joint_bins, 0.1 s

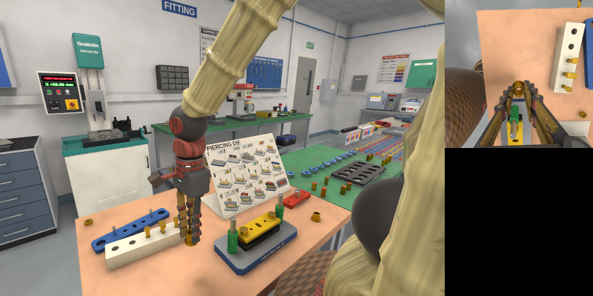R joints -30 -11 36 117 1 37 110, 361 196 144, 0 1 -100, 99 16 0, 24. Torso joints 238. Base. Camera -44 337 496, 83 -47 -29, -49 -87 1

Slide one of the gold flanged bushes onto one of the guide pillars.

139 122 125 133 128 132 117 2 128 128 128 128
